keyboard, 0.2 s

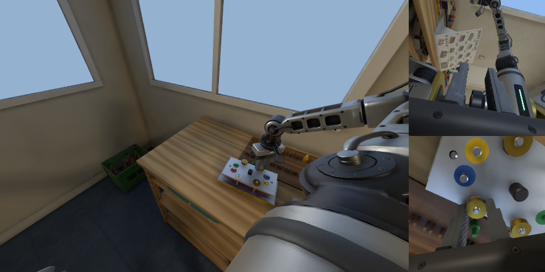R 245 454 398, 0 100 1, -98 0 -20, 25. L -251 318 40, 92 0 40, 0 -100 -1, 25. Base. Camera 1319, 0 59 81, 100 0 0

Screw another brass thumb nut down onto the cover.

R> e25 x25
